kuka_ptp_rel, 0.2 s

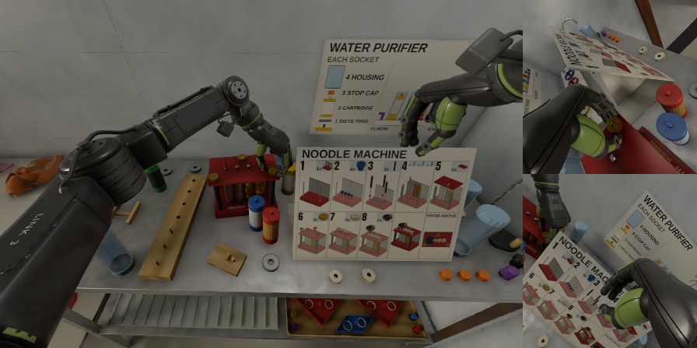R joints 128 68 -95 119 92 -82 43, 424 -257 1177, 0 0 -100, 98 17 0, 12, tips 15 33 124, 24 60 126, 7 61 125, -10 40 66, -22 39 59. L joints 85 9 -78 48 113 -78 -66, 563 -21 990, 0 0 -100, 21 98 0, 25, tips 14 -27 124, 24 -68 126, 7 -67 125, -10 -43 56, -22 -41 51. Torso joints 429. Base. Head 1 43. Camera 107 0 1403, 73 1 -69, 2 -100 0

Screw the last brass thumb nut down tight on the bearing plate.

R: PTP_REL {A1 0.22, A2 -0.09, A3 0.14, A4 -0.26, A5 0.27, A6 -0.24, A7 -0.16}
R: GRIP(12.7)
L: PTP_REL {A1 1.84, A2 7.03, A3 -5.25, A4 14.76, A5 -4.79, A6 13.80, A7 23.79}
L: GRIP(25.9)
SET_torso({t1 -2.3})
